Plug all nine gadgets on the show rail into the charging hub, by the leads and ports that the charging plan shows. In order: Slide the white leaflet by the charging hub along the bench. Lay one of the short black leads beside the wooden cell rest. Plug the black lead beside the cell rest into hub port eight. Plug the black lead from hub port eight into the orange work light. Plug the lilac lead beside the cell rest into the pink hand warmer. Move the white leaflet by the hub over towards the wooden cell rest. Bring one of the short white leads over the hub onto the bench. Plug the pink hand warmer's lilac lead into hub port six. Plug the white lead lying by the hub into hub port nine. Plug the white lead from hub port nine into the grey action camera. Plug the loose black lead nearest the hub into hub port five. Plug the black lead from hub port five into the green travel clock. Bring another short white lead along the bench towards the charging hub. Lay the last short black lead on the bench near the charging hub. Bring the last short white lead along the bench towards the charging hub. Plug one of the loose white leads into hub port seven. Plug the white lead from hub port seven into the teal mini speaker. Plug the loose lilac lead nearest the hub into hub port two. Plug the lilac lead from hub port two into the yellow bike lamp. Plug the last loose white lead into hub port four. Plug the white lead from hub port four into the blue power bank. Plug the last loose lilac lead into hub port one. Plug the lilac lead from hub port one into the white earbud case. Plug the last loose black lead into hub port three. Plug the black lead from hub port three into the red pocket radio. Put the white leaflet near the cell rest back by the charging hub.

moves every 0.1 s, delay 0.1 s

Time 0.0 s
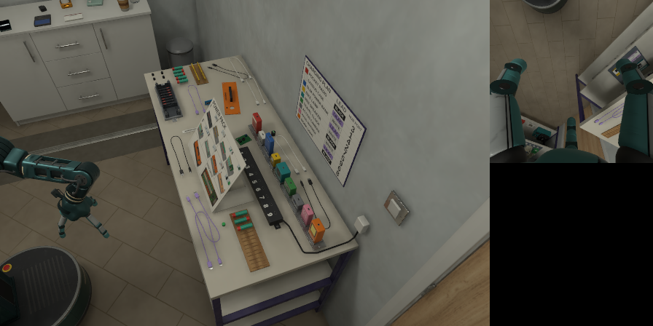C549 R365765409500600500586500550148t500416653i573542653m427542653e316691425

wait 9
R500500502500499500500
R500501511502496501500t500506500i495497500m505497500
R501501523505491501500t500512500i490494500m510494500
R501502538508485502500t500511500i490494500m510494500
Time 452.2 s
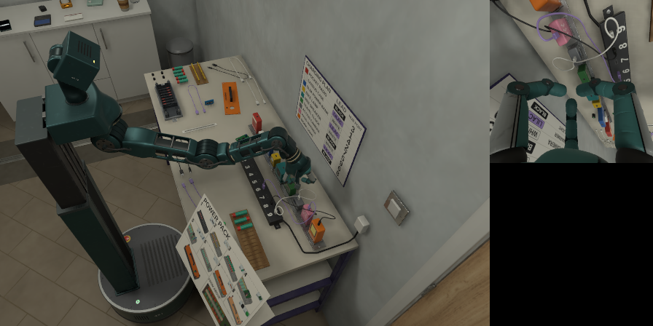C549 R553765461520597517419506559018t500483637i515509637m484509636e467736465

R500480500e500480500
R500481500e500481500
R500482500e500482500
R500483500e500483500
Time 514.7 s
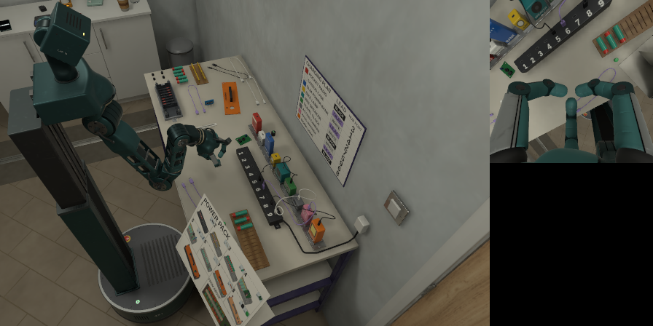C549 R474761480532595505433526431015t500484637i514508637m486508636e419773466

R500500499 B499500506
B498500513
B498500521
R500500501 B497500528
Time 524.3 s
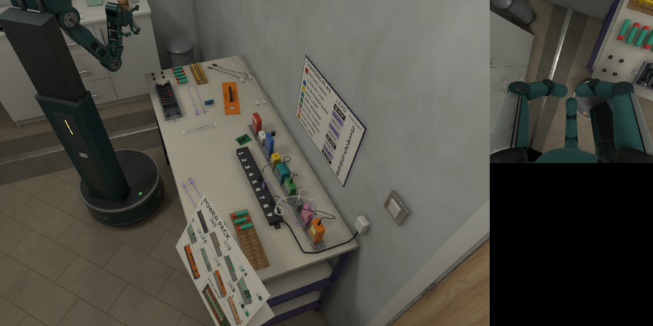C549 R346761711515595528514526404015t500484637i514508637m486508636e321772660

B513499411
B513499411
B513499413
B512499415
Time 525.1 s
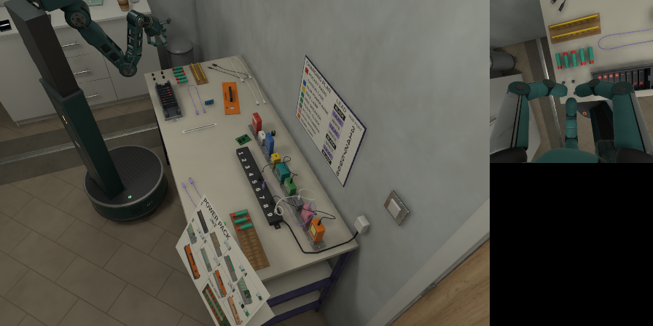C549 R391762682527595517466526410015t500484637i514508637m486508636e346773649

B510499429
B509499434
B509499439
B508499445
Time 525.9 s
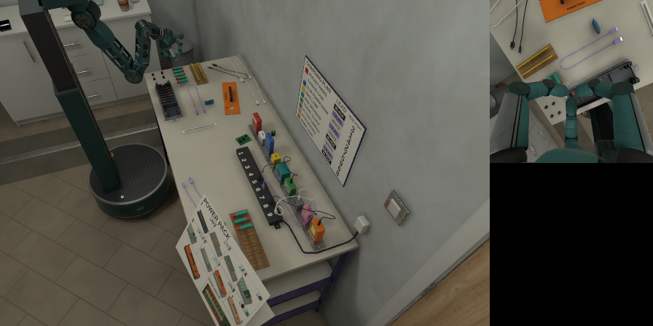C549 R412762652531595507438526426015t500484637i514508637m486508636e358773635

B503499476
B502499483
R499500501 B501499490
hold
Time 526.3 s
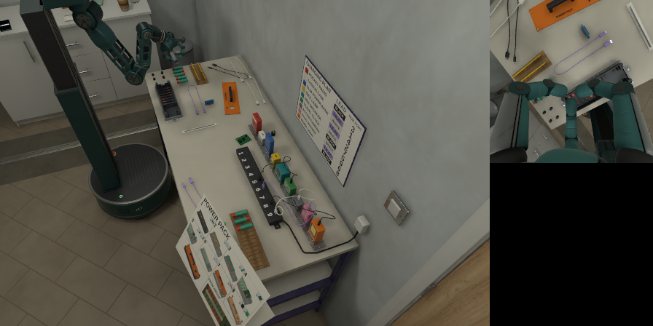C549 R415762645531595505433526430015t500484637i514508637m486508636e360773632

hold
hold
R507499508501499500500 B500500500
R516499516502498501500
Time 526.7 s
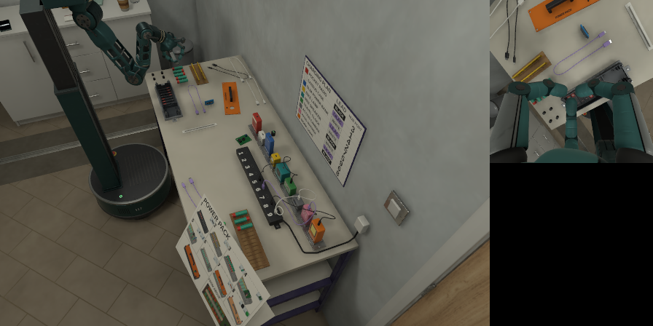C549 R415762645531595505433526430015t500484637i514508637m486508636e360773632

R525498527504497501500
R532497535505496501500
R534496539505496501500
R534496540505496501500
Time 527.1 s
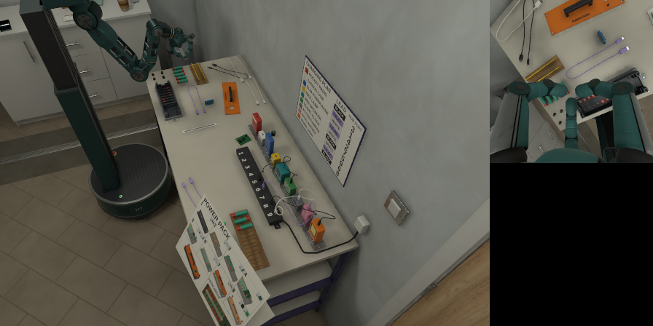C549 R426761657529595511436528429015t500484637i514508637m486508636e366770636

R533495540505497500500
R533495540504497500500
R532495541504497500500
R531495542504498500500
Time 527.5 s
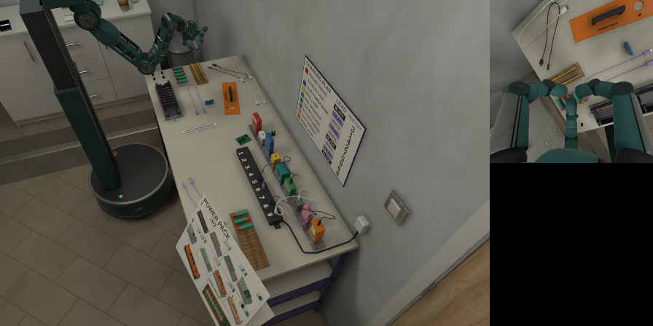C549 R439759674526595518438531427015t500484637i514508637m486508636e374764643

R530495543504498499500
R530495543504498499500
R530494543504499499500
R529494543504499499500
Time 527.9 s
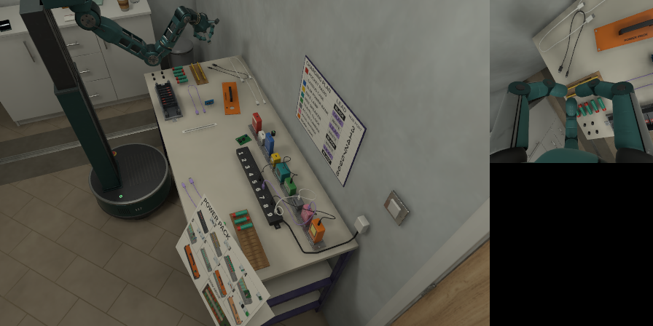C549 R452757692525594523440534427015t500484637i514508637m486508636e381757651

R527494545504499499500
R526494545504499499500
R526493545504500499500
R525492545504500498500
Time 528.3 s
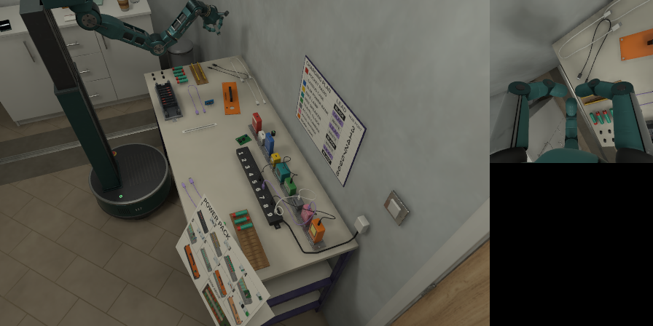C549 R463755711525593528441537428015t500484637i514508637m486508636e387747660

R523491546504500497500
R521491545504501497500
R518492540
R514493534503501498500
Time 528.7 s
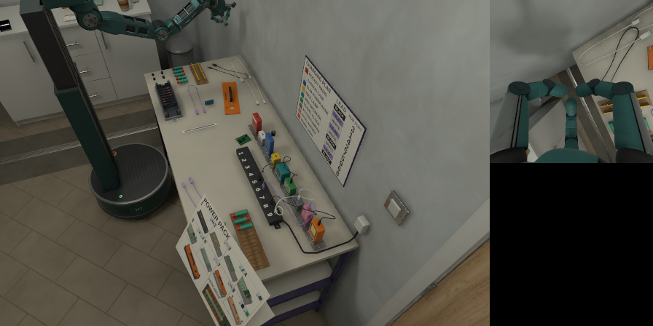C549 R473751729527591532442542430015t500484637i514508637m486508636e392733669

R509494525503501497500
R506495517
R503497509
hold
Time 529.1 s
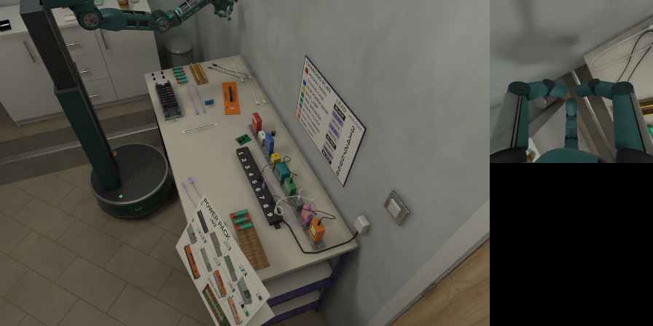C549 R476749739529589534442545432015t500484637i514508637m486508636e394724675

hold
hold
R500501499
R500504499e500505500
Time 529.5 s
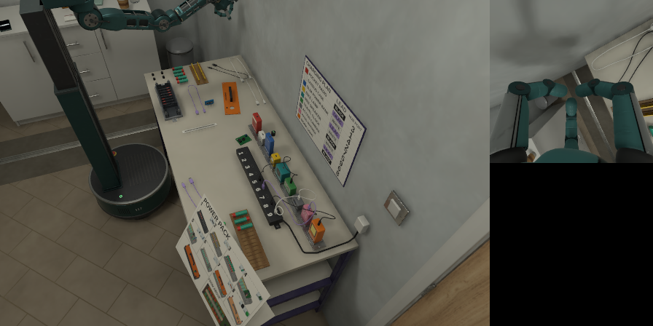C549 R476749739529589534442545432015t500484637i514508637m486508636e394723675

R500510500e500510500
R500515500e500515500
R500519500e500519500
R500523500e500522500
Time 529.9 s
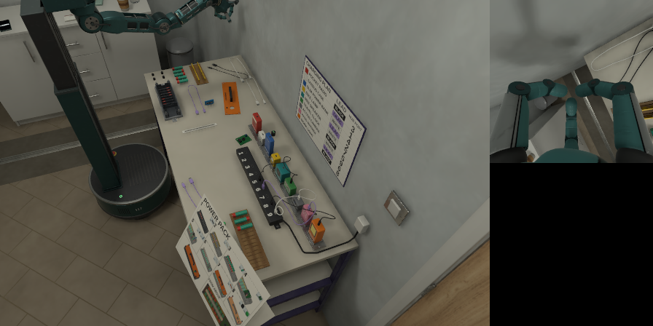C549 R476754739529589534442545432015t500484637i514508637m486508636e394727675

R500527500e499525500
R500526500e500524500
R500525500e500524500
R500522500e500523500
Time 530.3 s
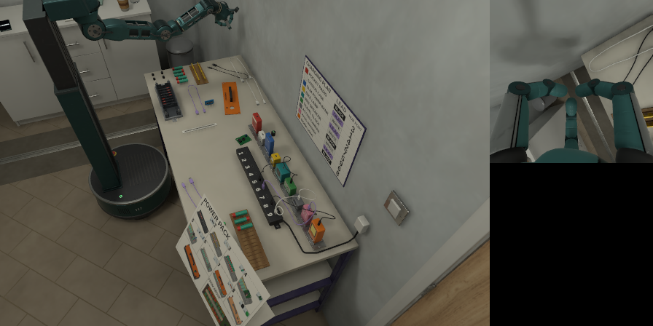C549 R476765739529589534442545432015t500484637i514508637m486508636e394736675

R500523500e500523500
R500522500e500522500
R500522500e500522500
R500522500e500522500
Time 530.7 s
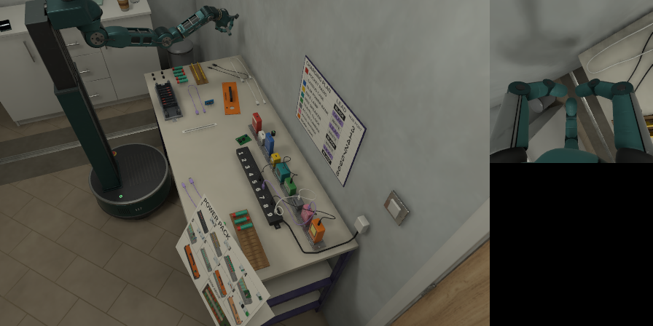C549 R476774739529589534442545432015t500484637i514508637m486508636e394746675

R500521500e500522500
R500521500e500522500
R500522500e500523500
R500523500e500523500
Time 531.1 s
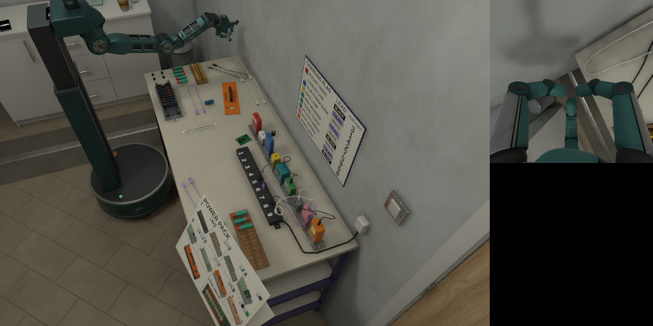C549 R476783739529589534442545432015t500484637i514508637m486508636e394755675

R500522500e500523500
R500523500e500523500
R500523500e500523500
R500523500e500523500
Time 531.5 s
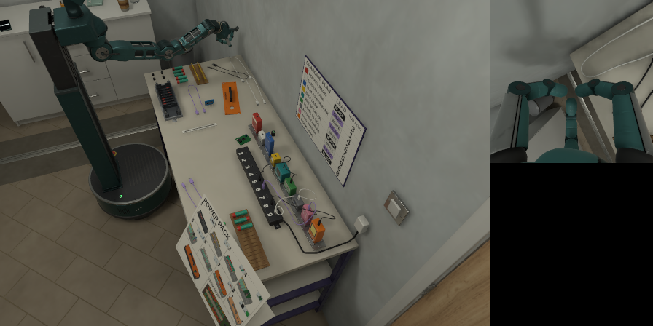C549 R476793739529589534442545432015t500484637i514508637m486508636e394765675

R500523500e500523500
R500522499e500523500
R500522499e500523500
R500520500e500522500
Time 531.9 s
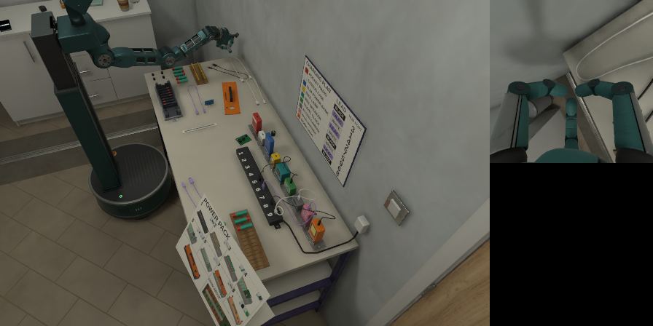C549 R476803739529589534442545432015t500484637i514508637m486508636e394775675

R500517500e501520501
R500511500e501514500
R500506500
hold
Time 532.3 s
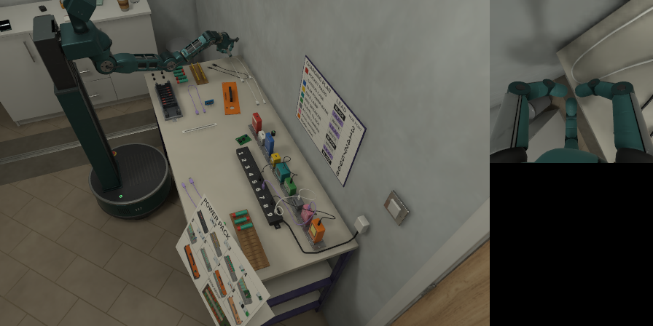C549 R476809739529589534442545432015t500484637i514508637m486508636e394783675

hold
hold
hold
R504510503500496500500
R507519505500493500500
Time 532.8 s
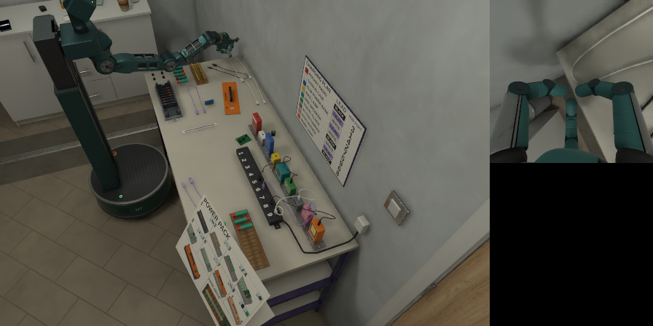C549 R476809739529589534442545432015t500484637i514508637m486508636e394783675

R506520504
R503517503
R501513502
R500510501
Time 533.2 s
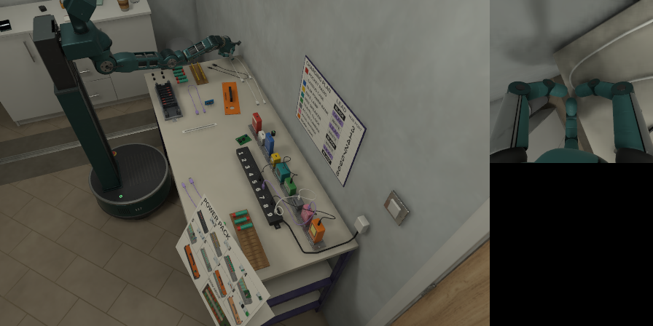C549 R478817741527589536446545429015t500484637i514508637m486508636e396778675

R500509501
R500509500
R500509500
hold
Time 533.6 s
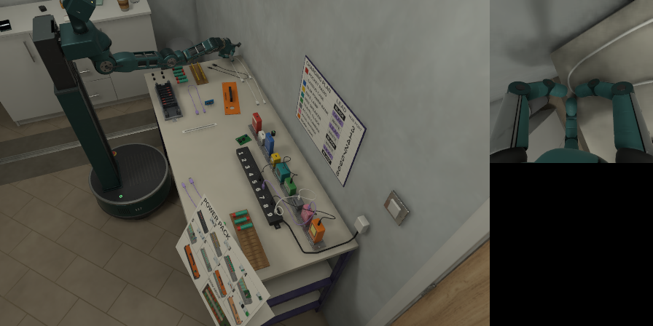C549 R478819741528589537447546429015t500484637i513508636m486508636e396777675

Ri501501501
hold
Rt500503500i498499501m501499501
R500510500t500505500i496498501m503498501
Rt500505500
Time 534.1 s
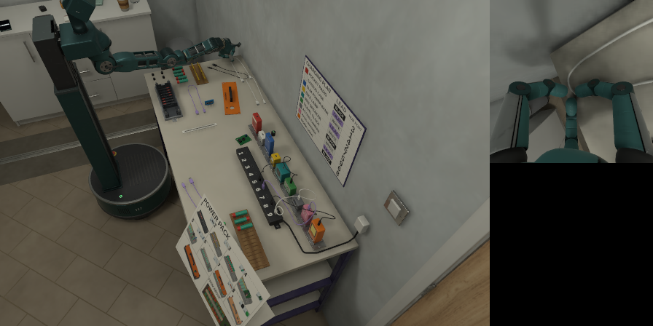C549 R478819741528589536446546429013t500485637i513507636m487508636e396777675

Rt500505499i496498500m504498500
Rt500505500i496498500m504498500
Rt500505500i496498500m504498500
Rt500504500i496498500m503498501
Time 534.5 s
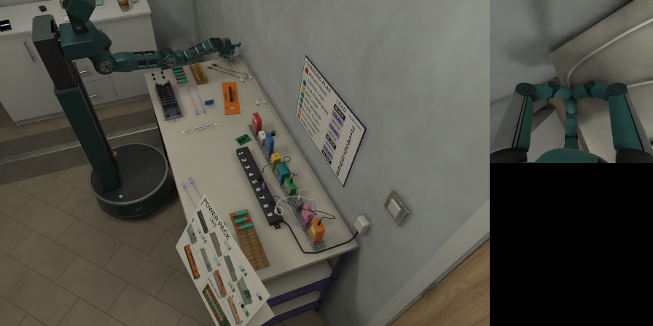C549 R479819741528589536446546429002t500492637i508505636m491505636e396777675

Ri496498500m504498501
Rt500506499i495497500m504498500
Rm505497500
Rt500507498i494497499
Ri494496499m506497499
Rt500506497m506496498
Rt500506495i495497496m505497496
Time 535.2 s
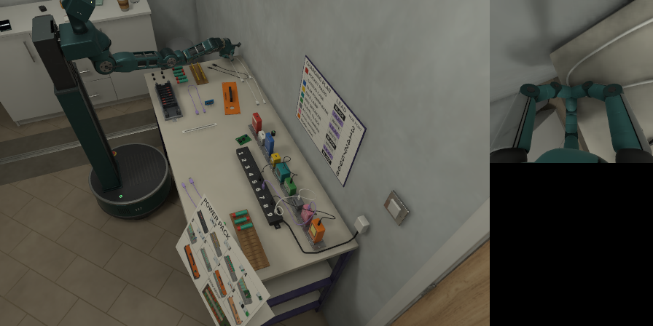C549 R479818741528589537447546429000t500493640i506504639m493504639e396777675

Rt500512490i487493488m512493489
Rt500518485i480489480m519489481
R500509501t500521481i476486474m524486475
R500507501t500520482i476486475
R500505501
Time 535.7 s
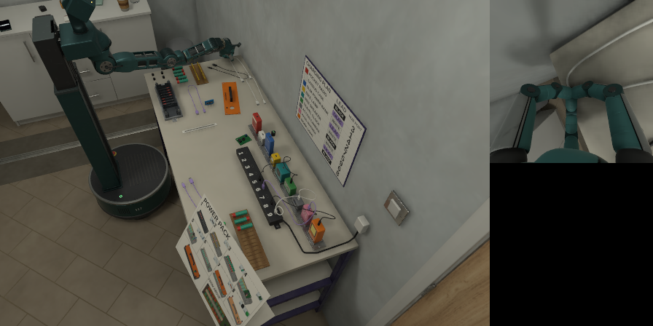C549 R479819741528589537447546429000t500495638i506504638m493504638e396777675

R499502501
R499498500
R499495500
R499491499
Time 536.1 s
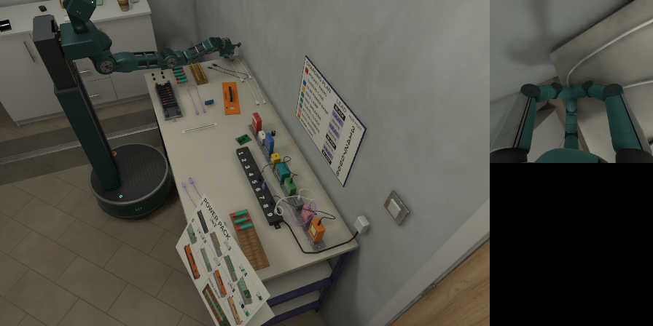C549 R478819741527589536446545429000t500495638i506504638m493504638e396778675

R499488499
R499486498
R499484499
R499486499
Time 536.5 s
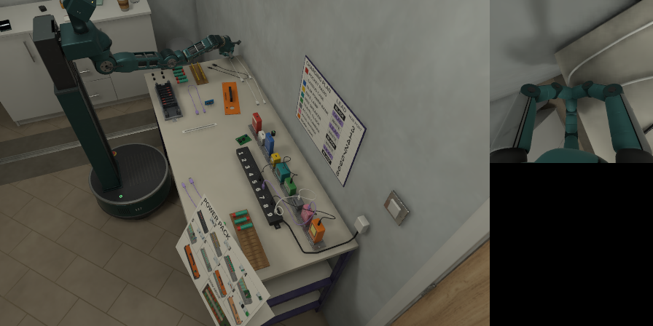C549 R478814741527589536447545429000t500495638i506504638m493504638e396778675

R500489499
R500494499
hold
hold
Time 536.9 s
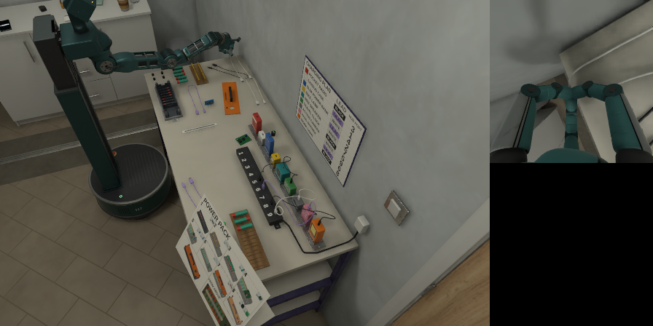C549 R478809740527589536446545429000t500495638i506504638m493504638e396778675

hold
hold
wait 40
R500492497
R502482493500499501500
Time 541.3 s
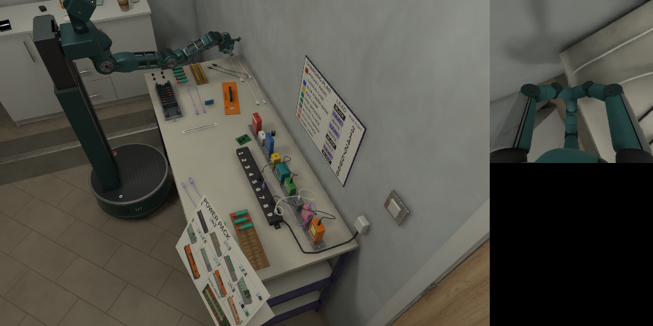C549 R478809740527589536446545429000t500495638i506504638m493504638e396777675

R503471488
R504464484500499501500
R505462482500499501500
R505462480
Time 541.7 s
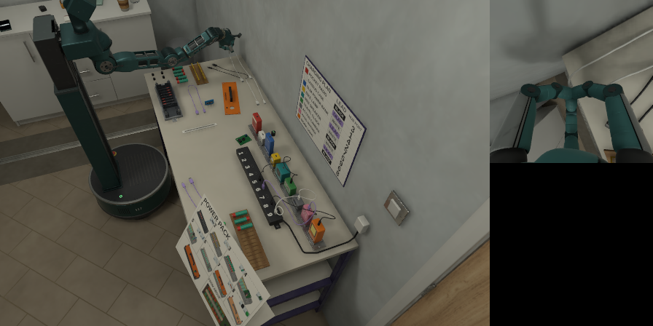C549 R479799736526589536447545428000t500495638i506504638m493504638e398774673

R506464478
R506465476
R508466473499501500500
R508468472
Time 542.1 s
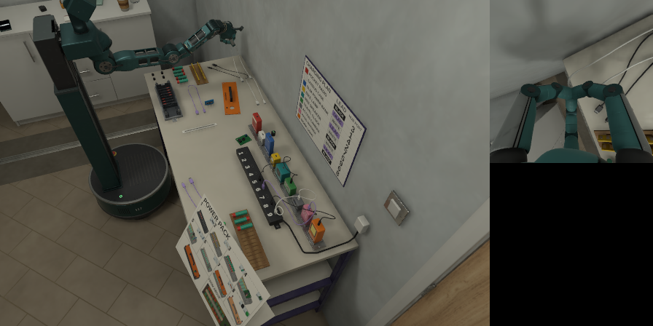C549 R481784727525590537447545428000t500495638i506504638m493504638e402766669

R509471470500502500500
R509473469500502499500
R510475466500503499500
R510477465500503499500
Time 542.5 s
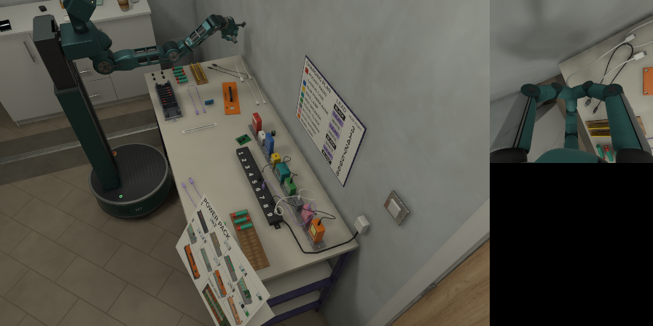C549 R485771715527589536446545429000t500495638i506504638m493504638e405759663

R509481467500503499500
R508484471499502498500
R507487476499502498500
R505490481
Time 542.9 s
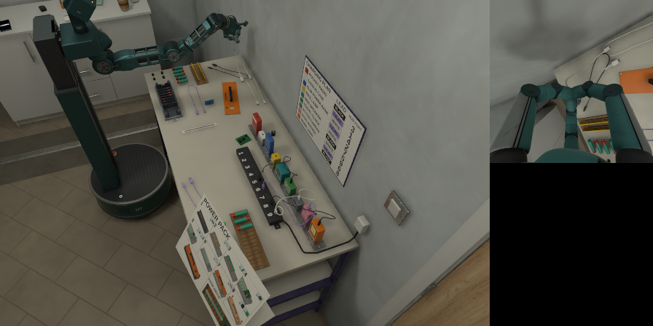C549 R489763701530589534444545431000t500495638i506504638m493504638e407754655

R502494488500501500500
hold
hold
hold
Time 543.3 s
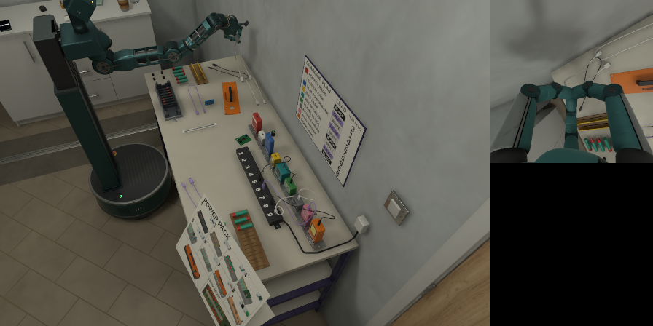C549 R490760695531589534443546432000t500495638i506504638m493504638e408753652

hold
hold
R500498500
R500494500e500494500
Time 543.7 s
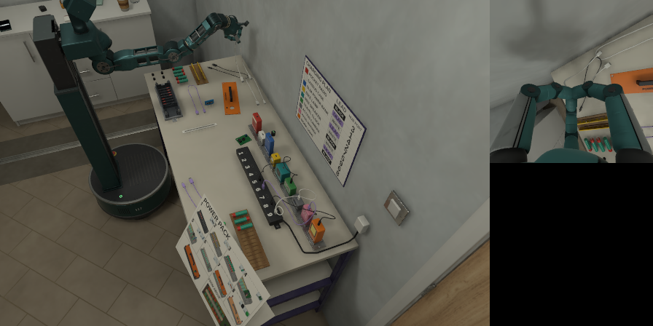C549 R490760696531589534443546432000t500495638i506504638m493504638e408753652

R500488500e500488500
R500483500e500483500
R500478500e500478500
R500474500e500474500
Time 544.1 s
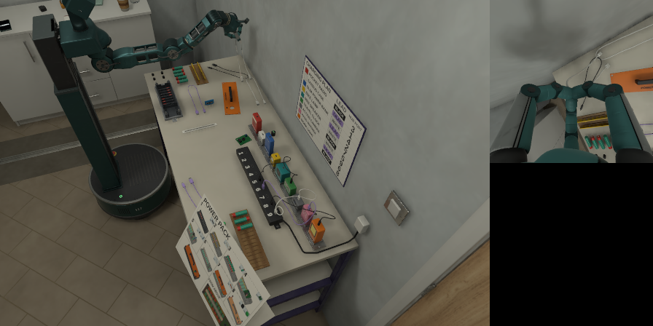C549 R490755696531589534443546432000t500495638i506504638m493504638e408748652

R500472500e500471500
R500475500e500475500
R500478500e500478500
R500479500e500479500
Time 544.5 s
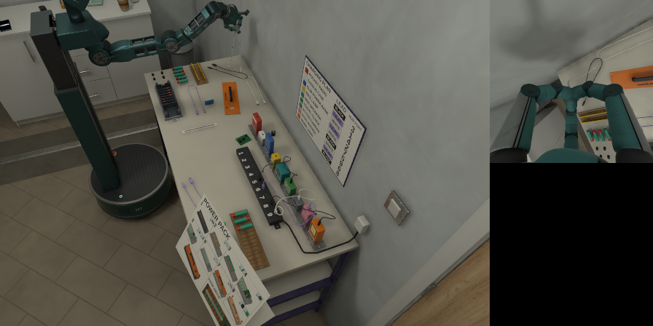C549 R490745696531589534443546432000t500495638i506504638m493504638e408737652

R500480500e500480500
R500480500e500481500
R500478500e500479500
R500478500e500478500
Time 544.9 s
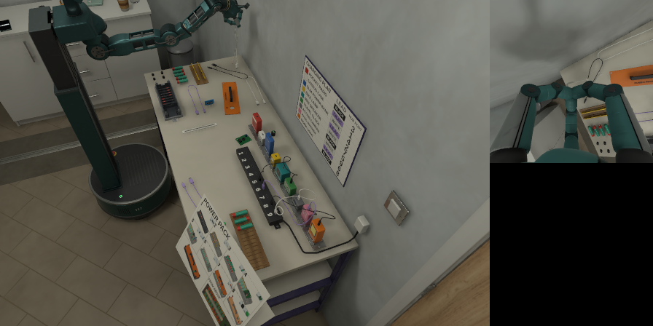C549 R490736696531589534443546432000t500495638i506504638m493504638e408728652

R500477500e500478500
R500476500e500476500
R500476500e500476500
R500476500e500476500
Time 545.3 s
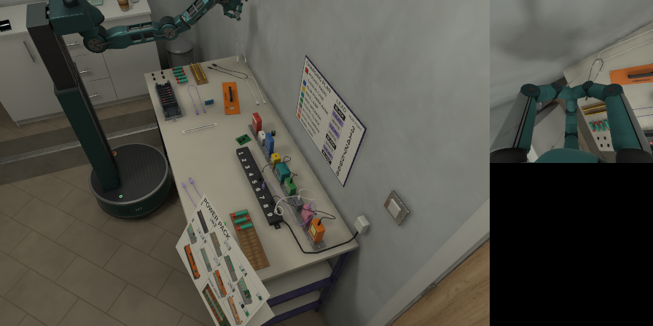C549 R490726696531589534443546432000t500495638i506504638m493504638e408719652

R500476500e500477500
R500477500e500478500
R500476500e500477500
R500476500e500477500
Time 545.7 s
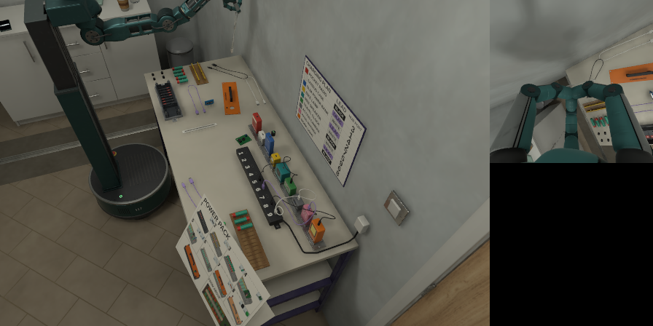C549 R490716696531589534443546432000t500495638i506504638m493504638e408709652

R500477500e500478500
R499482500e501483500
R500486500e501488500
R500492500
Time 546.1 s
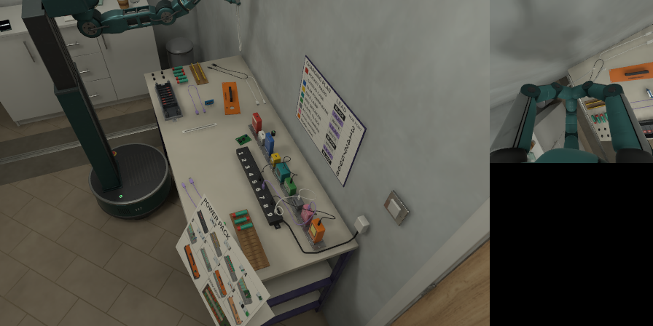C549 R490707696531589534443546432000t500495638i506504638m493504638e408700652

hold
hold
hold
hold
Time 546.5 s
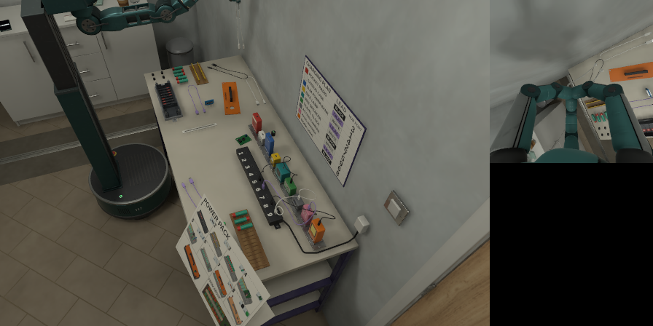C549 R490705696531589534443546432000t500495638i506504638m493504638e408698652

hold
hold
hold
hold
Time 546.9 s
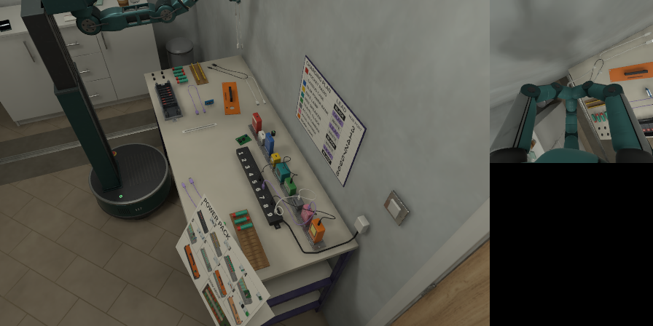C549 R490705696531589534443546432000t500495638i506504638m493504638e408698652

hold
hold
hold
hold
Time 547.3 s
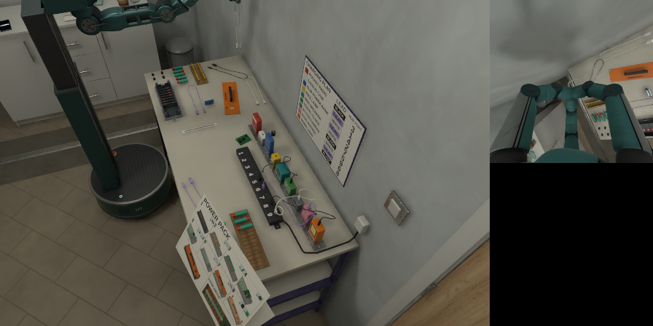C549 R490705696531589534443546432000t500495638i506504638m493504638e408698652

hold
hold
hold
hold
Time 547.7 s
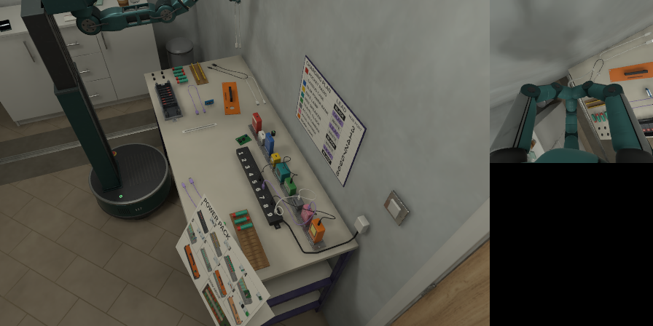C549 R490705696531589534443546432000t500495638i506504638m493504638e408698652

hold
hold
hold
hold
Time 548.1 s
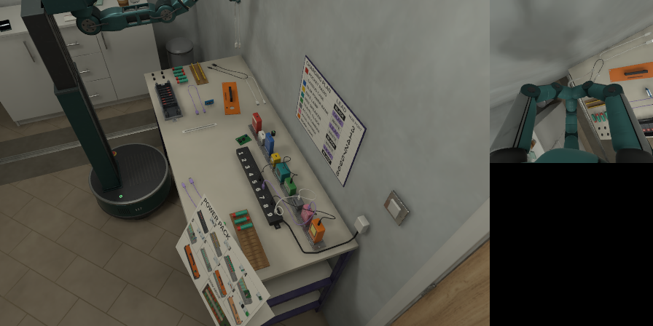C549 R490705696531589534443546432000t500495638i506504638m493504638e408698652

hold
hold
hold
hold
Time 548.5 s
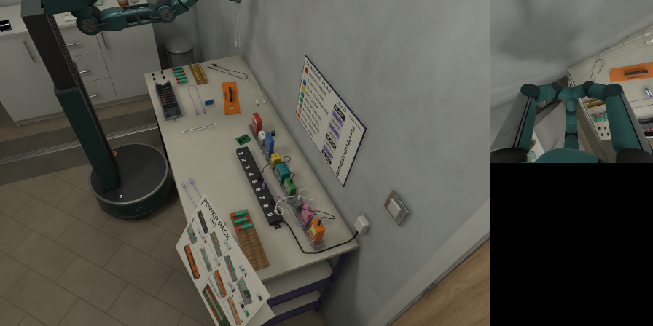C549 R490705696531589534443546432000t500495638i506504638m493504638e408698652

hold
hold
hold
hold
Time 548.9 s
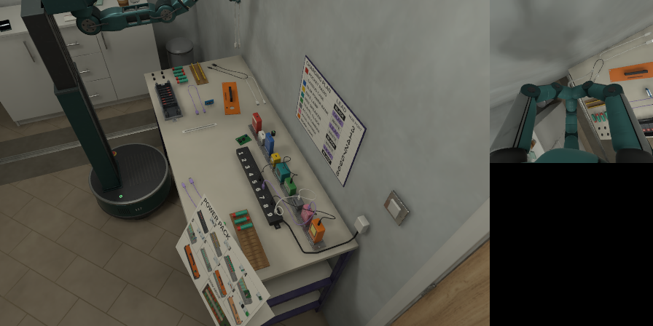C549 R490705696531589534443546432000t500495638i506504638m493504638e408698652

hold
hold
hold
hold
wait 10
